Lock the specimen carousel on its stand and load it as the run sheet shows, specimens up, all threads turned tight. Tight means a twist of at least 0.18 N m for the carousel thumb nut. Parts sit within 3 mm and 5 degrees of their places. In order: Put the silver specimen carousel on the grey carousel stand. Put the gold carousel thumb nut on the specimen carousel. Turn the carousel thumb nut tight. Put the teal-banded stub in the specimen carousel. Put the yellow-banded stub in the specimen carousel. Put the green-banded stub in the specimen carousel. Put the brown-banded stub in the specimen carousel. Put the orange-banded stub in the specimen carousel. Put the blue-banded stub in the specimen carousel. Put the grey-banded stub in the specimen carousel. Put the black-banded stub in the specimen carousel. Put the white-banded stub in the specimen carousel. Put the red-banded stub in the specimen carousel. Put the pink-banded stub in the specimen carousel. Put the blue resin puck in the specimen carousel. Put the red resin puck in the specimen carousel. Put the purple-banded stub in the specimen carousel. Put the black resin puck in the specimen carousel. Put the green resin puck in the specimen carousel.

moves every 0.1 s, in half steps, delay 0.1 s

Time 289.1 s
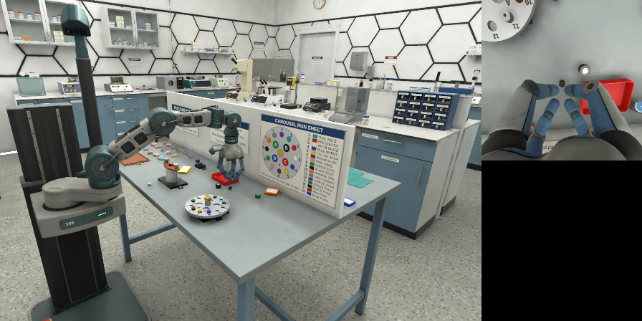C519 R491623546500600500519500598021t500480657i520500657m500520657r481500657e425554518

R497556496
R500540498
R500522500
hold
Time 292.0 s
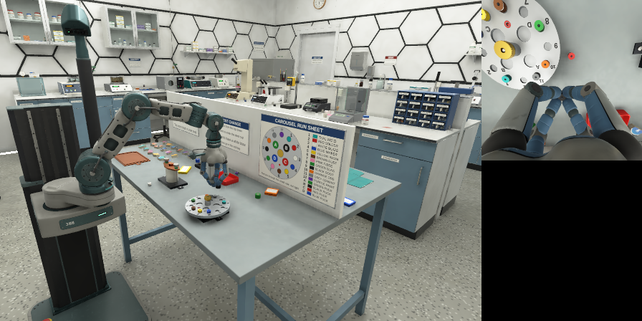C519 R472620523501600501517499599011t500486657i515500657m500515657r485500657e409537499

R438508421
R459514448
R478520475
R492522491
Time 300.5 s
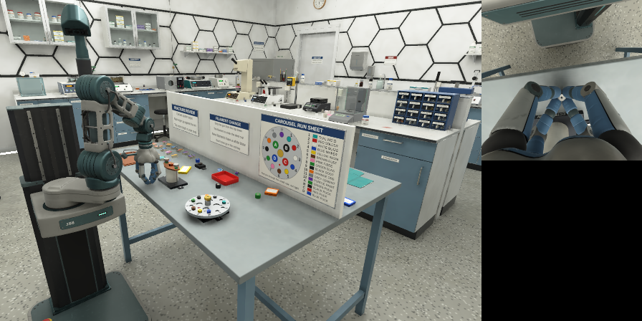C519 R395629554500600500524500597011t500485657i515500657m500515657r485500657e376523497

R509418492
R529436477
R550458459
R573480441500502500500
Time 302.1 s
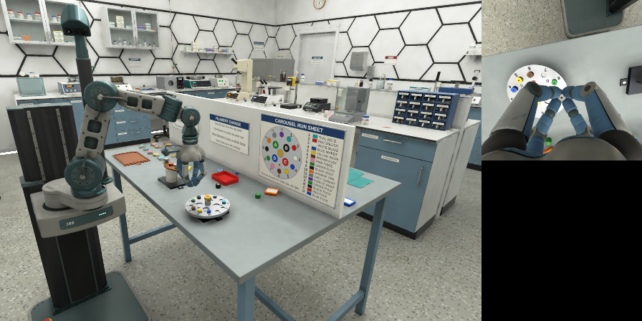C519 R456611503499600500527500596011t500485657i515500657m500515657r485500657e390527482

R595504425500502498500
R583516436
R565530451
R540548473
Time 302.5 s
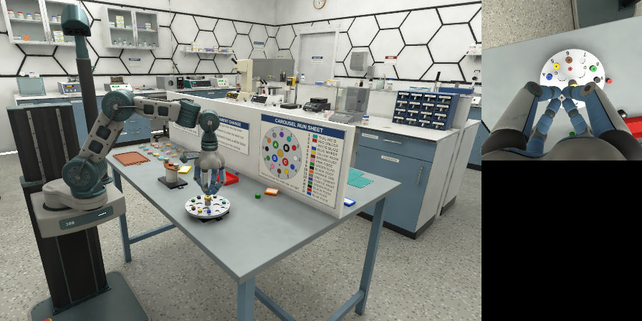C519 R475613487499600501528500596011t500485657i515500657m500515657r485500657e406534479

R519560491
R506548499
R502528502
R500512502
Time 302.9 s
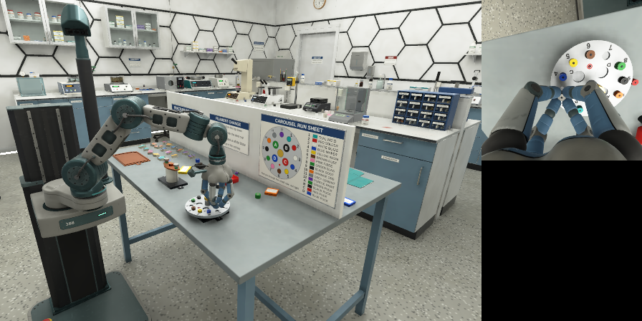C519 R481623483499600500528500596011t500485657i515500657m500515657r485500657e412539478

hold
hold
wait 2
R500502500
R498504500
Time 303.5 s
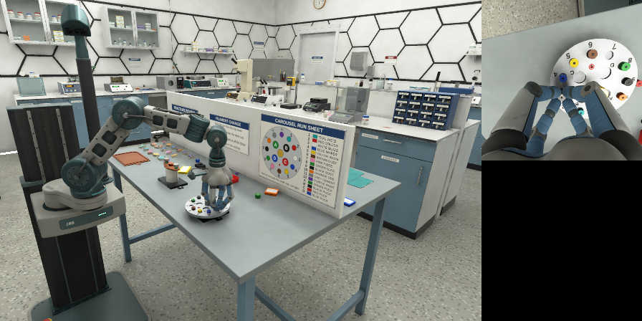C519 R481625483500600500528500596011t500485657i515500657m500515657r485500657e412540478

R498506500
R498508500
R498510500
R500510500
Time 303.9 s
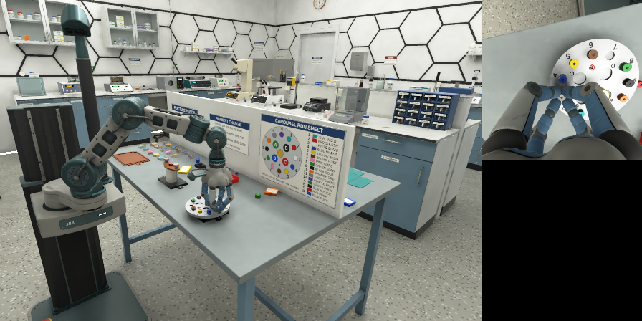C519 R481626483500600500528500596011t500485657i515500657m500515657r485500657e412540478

R500508500
R500500500
hold
hold
hold
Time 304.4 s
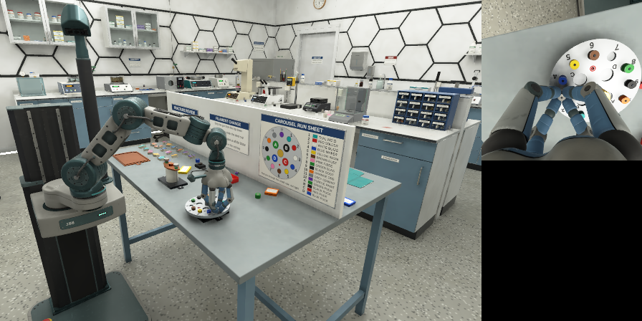C519 R481627483500600500528500596011t500485657i515500657m500515657r485500657e412540478

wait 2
Rt500504499i493500497m499494498r507500497
Rt500502500i497500499m500497499r503500499
Rt500499500i501500500m500501500r499500500
Rt500497500i503500500m500503500r497500500
Rt500497499
hold
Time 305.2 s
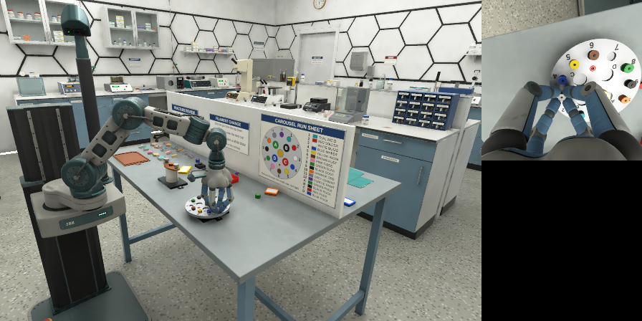C519 R481627483500600500528500596014t500484657i516500657m500516657r483500657e412540478

hold
hold
R500494500i501500500m500502500
R500486500
R500474500t500500501i502500500m500502500r499500500
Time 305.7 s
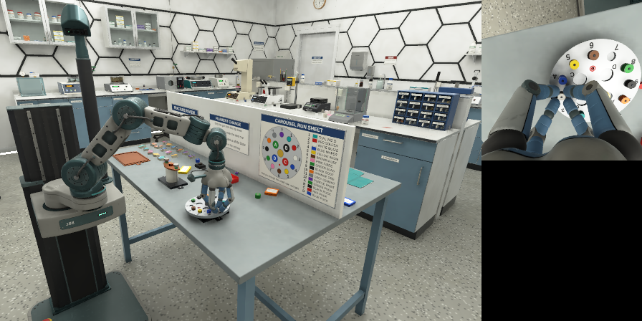C519 R481626483500600500528500596017t500482656i518500657m500518657r482500657e412540478

R500464500t500499501
R500470498r499500500
R498482498t500499500
R500492500r499500500
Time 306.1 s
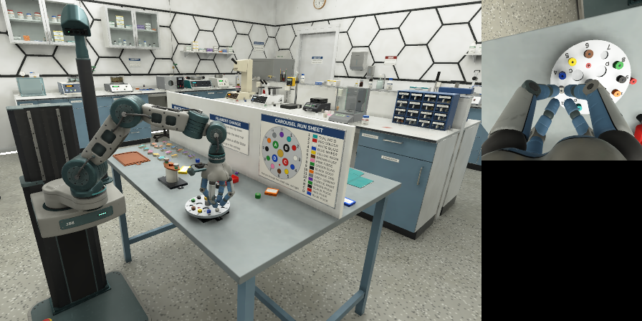C519 R481621483500600500528500596019t500481657i519500657m500519657r481500657e411538479

R500496500
hold
hold
R500490500t500487500i513500500m500513500r487500500
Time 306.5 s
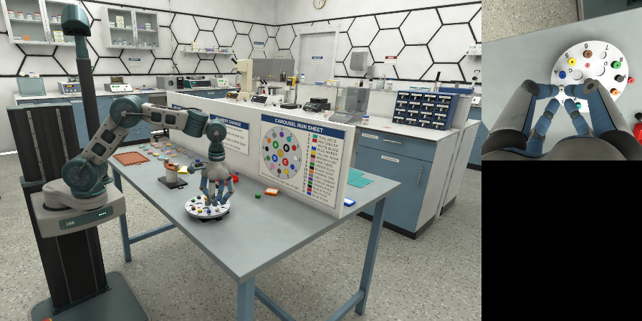C519 R481619483500600500528500596020t500480657i520500657m500519657r480500657e411538479

R498478502500504500500t500478500i525500500m500525500r475500500
R492462513500516500500t500473500i534500500m500534500r466500500
R483454529502534500500t500464500i537500500m500538500r463500500
R472466549502558502500t500461500i538500500m500539500r461500500
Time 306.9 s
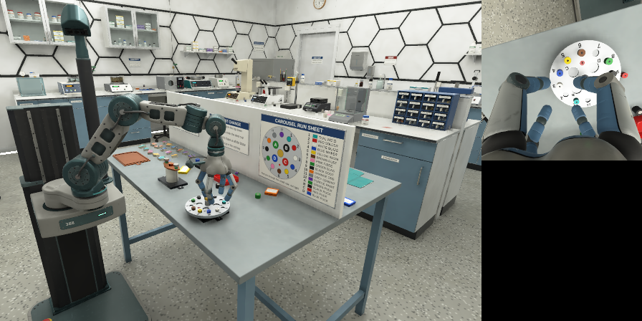C519 R480614485500600500536500593074t500455658i547500658m500547658r453500658e409537479

R462484565503578504500t500460500i539500500m500539500r461500500
R458496576503588504500t500473499i524500500m500524500r476500500
R454500579503594504500t500486499i517500499m500516499r484500499
R454500579503596506500i507500499m500507499
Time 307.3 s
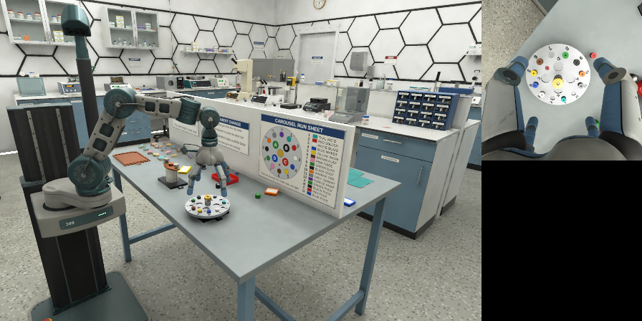C519 R472610499499600502581499559161t500409658i588500658m500588658r412500658e403532484

R454500579505596507500
R454500579503596508500
R454500579503596508500
R455500581501596508500
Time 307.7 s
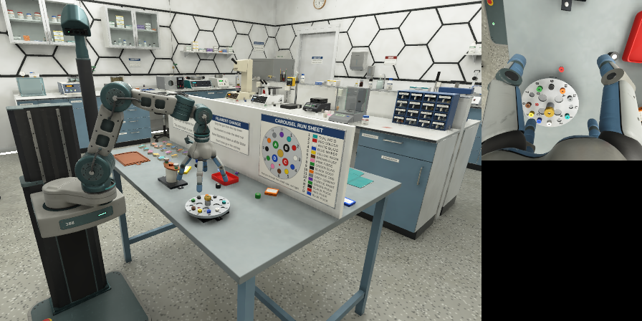C519 R462610516498600505600503492161t500406657i593500658m500594658r407500658e397528492

R454500579501596508500
R454500579501594508500
R458504574501590508500
R463518561501576508500
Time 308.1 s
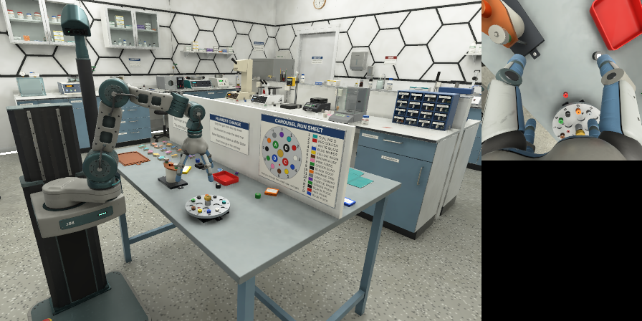C519 R454610531497600507577507436161t500406657i593500658m500594658r407500658e392526500

R473532547501558508500
R484534527501534504500
R493528509500514502500
R498516500
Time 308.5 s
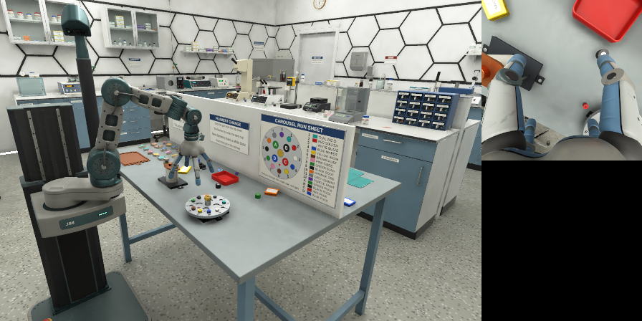C519 R448617542496600509541510409161t500406657i593500658m500594658r407500658e390526505

hold
hold
R500498500
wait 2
R500506500
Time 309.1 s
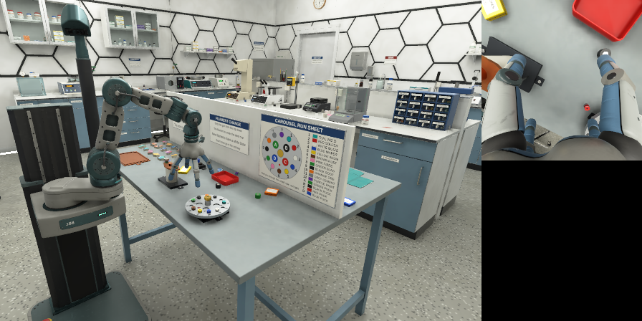C519 R448618542496599509541510409161t500406657i593500658m500594658r407500658e391526506

R500514498
R499526496
R499534494
R499534496
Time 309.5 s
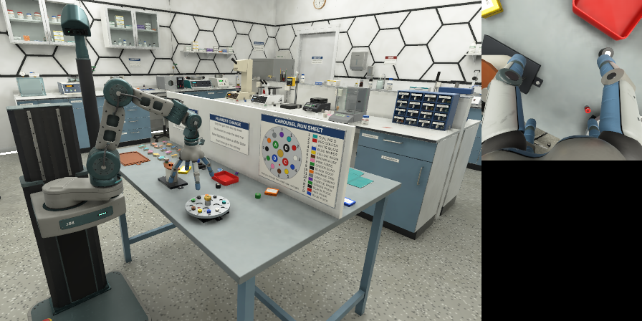C519 R448622541496599509541510409161t500406657i593500658m500594658r407500658e392526506

R502528498
R500520498
R500514498
R500506500
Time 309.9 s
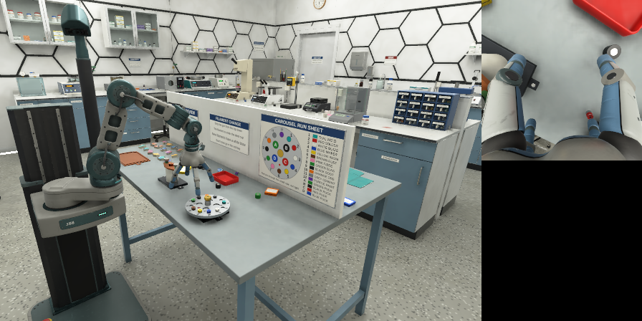C519 R448627541496599509541510409161t500406657i593500658m500594658r407500658e394527507

R500502500
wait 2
R500500500
R500504500
R500506500
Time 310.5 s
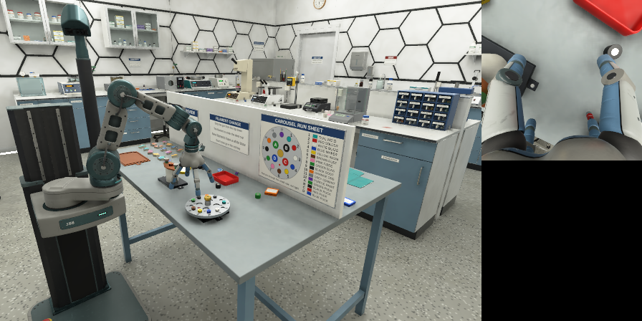C519 R448628541496599509541510409161t500406657i593500658m500594658r407500658e395527507

R498508500
R498508500
R500508500
R500500500
